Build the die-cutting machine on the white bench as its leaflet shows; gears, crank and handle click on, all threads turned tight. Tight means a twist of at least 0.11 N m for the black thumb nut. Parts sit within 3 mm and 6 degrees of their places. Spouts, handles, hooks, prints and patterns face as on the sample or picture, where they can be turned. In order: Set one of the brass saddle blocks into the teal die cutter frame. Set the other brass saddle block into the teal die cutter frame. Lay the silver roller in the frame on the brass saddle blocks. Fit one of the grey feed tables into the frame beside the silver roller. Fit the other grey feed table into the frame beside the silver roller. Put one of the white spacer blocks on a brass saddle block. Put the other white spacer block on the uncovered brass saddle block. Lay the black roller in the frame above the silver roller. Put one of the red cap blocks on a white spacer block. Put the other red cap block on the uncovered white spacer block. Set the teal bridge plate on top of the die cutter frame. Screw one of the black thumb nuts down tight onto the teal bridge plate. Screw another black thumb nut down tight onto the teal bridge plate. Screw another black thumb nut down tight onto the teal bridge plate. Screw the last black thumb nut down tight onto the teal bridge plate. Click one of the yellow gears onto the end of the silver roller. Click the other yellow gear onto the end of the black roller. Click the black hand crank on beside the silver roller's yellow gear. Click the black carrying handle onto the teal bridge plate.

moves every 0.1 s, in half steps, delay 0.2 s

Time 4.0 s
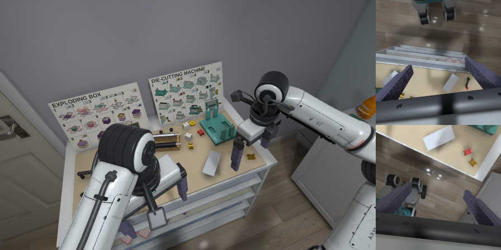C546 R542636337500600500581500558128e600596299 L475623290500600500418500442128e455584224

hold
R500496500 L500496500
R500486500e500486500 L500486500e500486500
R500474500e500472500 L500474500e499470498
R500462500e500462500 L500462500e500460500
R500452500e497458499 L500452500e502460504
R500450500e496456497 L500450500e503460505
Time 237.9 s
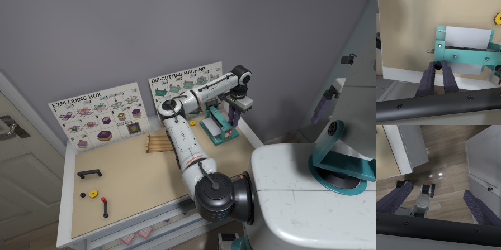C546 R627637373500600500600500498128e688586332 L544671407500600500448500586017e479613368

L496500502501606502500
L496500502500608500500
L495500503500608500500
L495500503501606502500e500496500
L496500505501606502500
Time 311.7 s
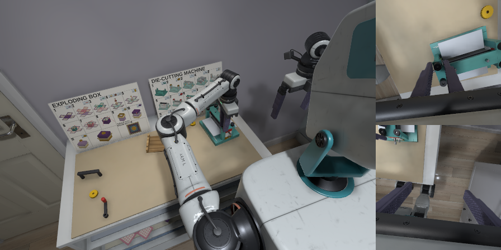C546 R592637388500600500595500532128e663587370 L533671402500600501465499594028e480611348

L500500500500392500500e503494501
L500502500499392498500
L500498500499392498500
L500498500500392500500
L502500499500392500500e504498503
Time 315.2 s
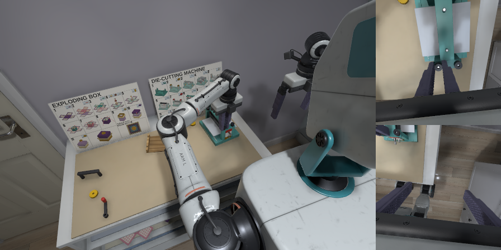C546 R592637388500600500595500532128e663587370 L533672402500600500594500535018e481611348

L499500498500602500500e496494497
L499500498500562500500
L497500499500524500500
hold
hold
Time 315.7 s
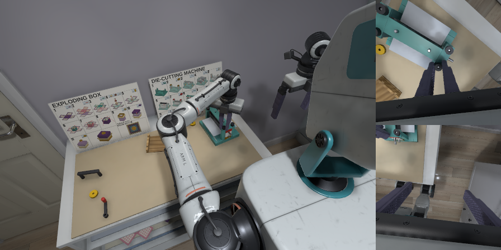C546 R592637388500600500595500532128e663587370 L533672402500600500589500454018e481611348

L498500501500502500510
hold
hold
hold
hold
hold
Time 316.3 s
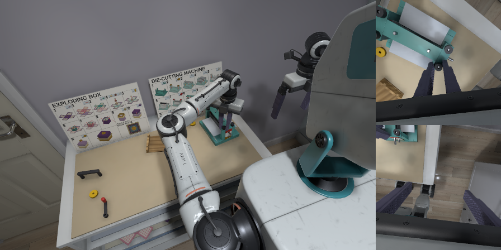C546 R592637388500600500595500532128e663587370 L533672402500600500587500451028e481611348

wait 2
L500484500
L500468500
L500464500
L500470500500492500500
L500482500500456500500
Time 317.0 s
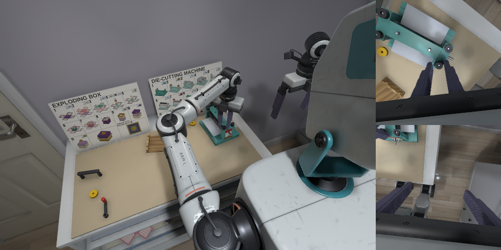C546 R592637388500600500595500532128e663587370 L533668402500600500587500451028e481609348

R499502503 L502494499500416500500
R494510515500504500500 L500500500500398500500
R487522530500510500500 L500500500500394500500e500492500
R477532546500514500500 L500500500500394500500
R472540558500516500500 L500500500500394500500
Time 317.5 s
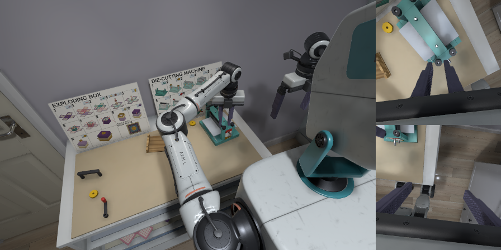C546 R591638389500600500595500531128e662587371 L533664402500600500600500501028e481608348

R471544564502518499500 L498502501499394498500
R473542560502516499500 L498500501499400498524e497498499
R477532546503512501500 L494494506503432496500
R484522534503510501500 L489488513507464492500
R493512517 L477492521511474487500
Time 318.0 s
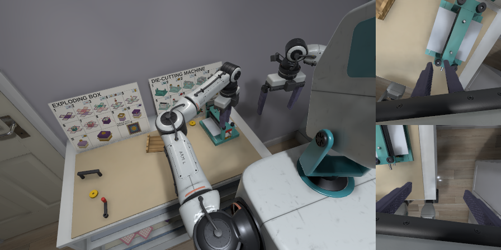C546 R584648404501600499599500516128e654590377 L532664402501600500554500584028e481607348

L470500528514472483500
L466506530515470481500
R500498500 L466508530513472482500
L469510531512472480500
L469512531511472478500
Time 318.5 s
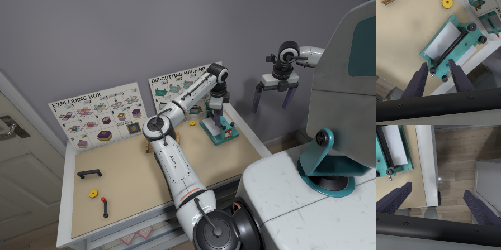C546 R582651409500600500599500512128e651591379 L526663408512599512524485596052e470609343

L466512530511472478500
L468514529510472476500e462524473
L469514531507472476500e467524473
L468514529507472476500e470526473
L468514529507472476500
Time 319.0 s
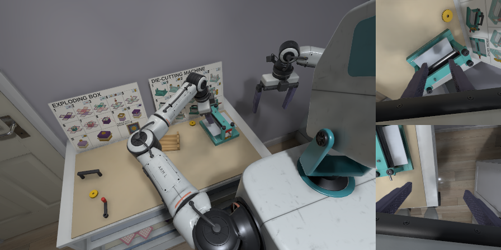C546 R582651409500600500599500512128e651591379 L518666417527593527494474596052e459616336

L470514528506474474500
L470516528505474472500
L470518528505476472500
L470516528505476472500
L470516528504476470500
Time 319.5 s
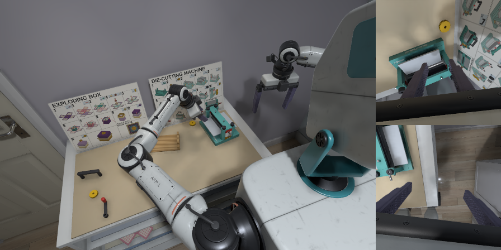C546 R582651409500600500599500512128e651591379 L509670425539583540463474589052e452624329

L470518528502478470500
L470520525502480470500
L472522524502480470500
L474524523502480470500
L482522517500484475500
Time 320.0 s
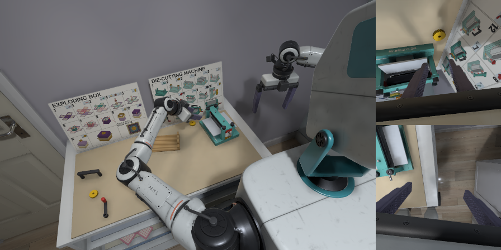C546 R582651409500600500599500512128e651591379 L501675432551569552439486578052e450634324

L490518510499490482500
L496508505501494490500
hold
L500500500
hold
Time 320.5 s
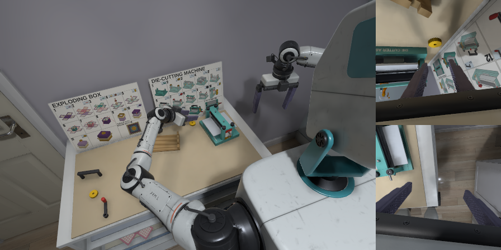C546 R582651409500600500599500512128e651591379 L496680436557557559428500570052e451642321

L502504499
L502520499
L504538498500502500500
L503548501e511514503
L501548502
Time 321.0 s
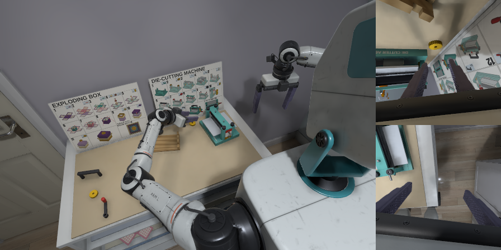C546 R582651409500600500599500512128e651591379 L497683436557557559428500570052e451643321

L502538499
L500526500
L498512501
hold
hold
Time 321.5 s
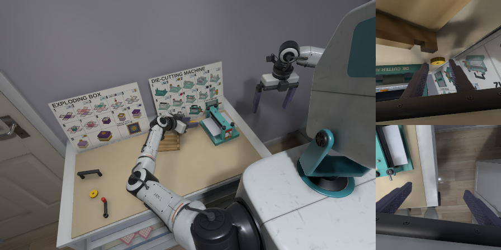C546 R582651409500600500599500512128e651591379 L497693436557557559429500570052e454647322

L500500500500500500460
L500500500500500500460
L502500499500500500460
hold
L500500500
L498500501500500500465
hold
L500500500
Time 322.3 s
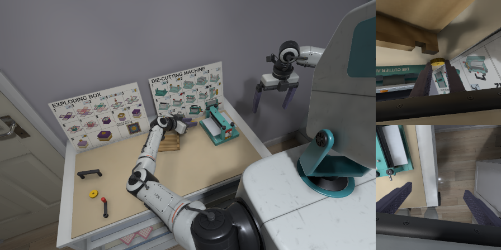C546 R582651409500600500599500512128e651591379 L497693436557557559429500570031e454647322

hold
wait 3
L500480496498502505500
L503460489500504512500
L507454480501506522500
L512460468500510530500
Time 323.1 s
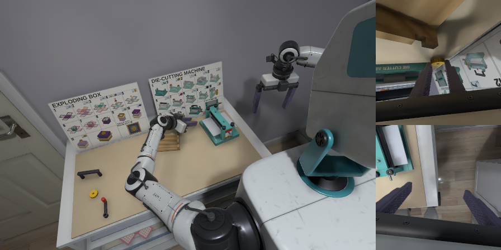C546 R582651409500600500599500512128e651591379 L497690435556559558429498571031e453646322

L516462462499514532500
L521466459500516534500
L524468457500516534500
R496500502500502500460 L526472456499518532500
R476502511502506504460 L528474455499520532500e495460507
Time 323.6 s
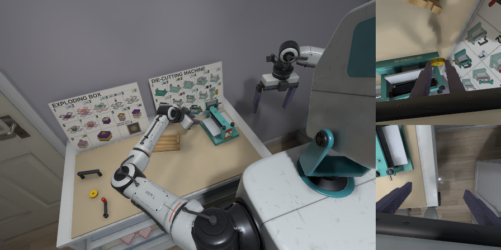C546 R582651409500600500599500512128e651591379 L501680426543573554441478578031e446635319

R452504521502510508460 L530478454498520530500e500462512
R428506530504516511460 L530480454498520530500e502466512
R414508538503520514460 L532482455500522530500
R407510542504520516460 L534484454499524528500
R404512541504520516460e437504514 L537484455498526526500
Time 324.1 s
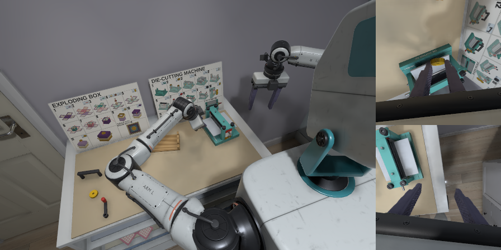C546 R570652414494600502600506502071e645591381 L509673413529583547465463586031e445625321

R404512541504522516460 L539486454498526526500
R405512543503522519479 L537488455501526527500
R405516543503522519500 L537490455500528525500
R407520542502522517500 L540492456500528525500
R407526539501520518500 L541494457500528525500
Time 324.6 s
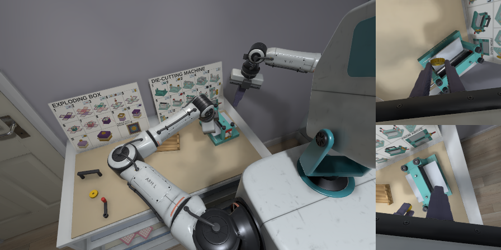C546 R545656426480598507596521483000e626593386 L519669401517589542497458590031e448618326

R415532537501518518500 L541496457502528524500
R444538526502514512500 L542498456501530522500
R473538513502508508500 L543500458501530522500e528474526
R491524505 L544502460503528523500
R499508503501502502500 L545504462503528523500
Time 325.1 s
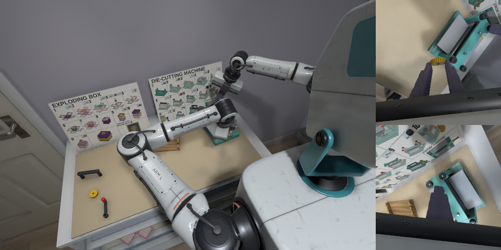C546 R525664434470595511589532468000e609601387 L530668389508591540532459586031e455613333

L544510464502528524500
L545514469502528524500
L544524476503528523500
L539534488504526525500
L528542505504526525500
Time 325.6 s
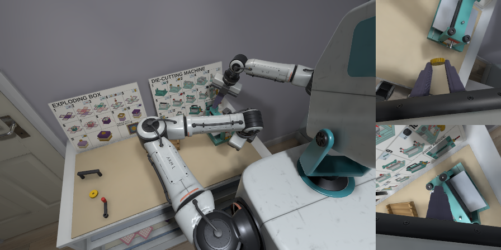C546 R524666435468594512588534467000e609603387 L542671379498590543561468572031e467607342

L517546523505524527500
L503544535504524528500
L491540541504524528500
L484536545504522528500
L481532545503520526500
